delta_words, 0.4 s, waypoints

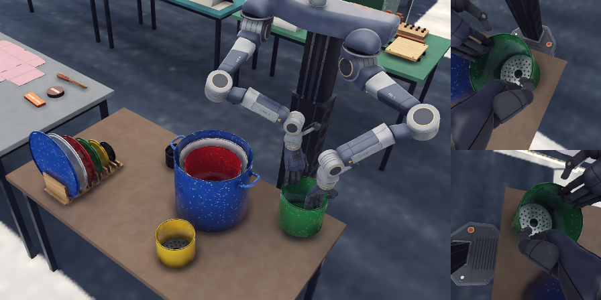R 313 1142 1282, -16 84 52, 37 54 -76, 8, tips 51 86 77, 21 110 122, 4 109 123, -12 109 121, -40 112 96. L 418 1139 1039, 26 84 -47, 29 -53 -79, 9, tips 50 -87 77, 20 -111 122, 3 -111 124, -12 -110 121, -32 -112 96. Base. Camera 1345, 3 64 77, 100 -5 0

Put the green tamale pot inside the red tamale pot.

R left 3 up 30 away 12 tipaway 3 tipleft 2 close 8t500500500i501490503m500488502r500489503l501500501 L right 7 up 30 near 14 tipnear 2 ccw 1 tipright 1 close 9t500500500i501510504m499511502r502513503l502503502 B500500500
